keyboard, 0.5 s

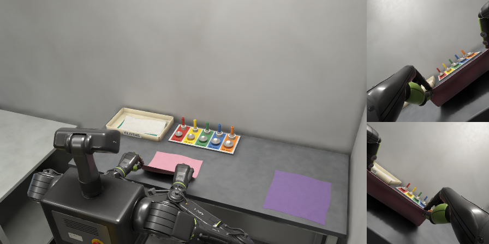R -48 1085 1165, 17 68 71, 15 -73 67, 0, tips 16 40 125, 17 53 126, 7 45 63, -10 43 56, -22 42 51. L -240 1086 1242, 35 68 64, -32 73 -61, 0, tips 14 -36 124, 17 -47 124, 7 -45 63, -10 -43 56, -22 -42 51. Base. Camera 1172, -3 57 82, 100 5 0

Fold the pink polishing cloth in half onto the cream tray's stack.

R> d3 r11 w8 k1 L> d4 r10 w8 k1 j1
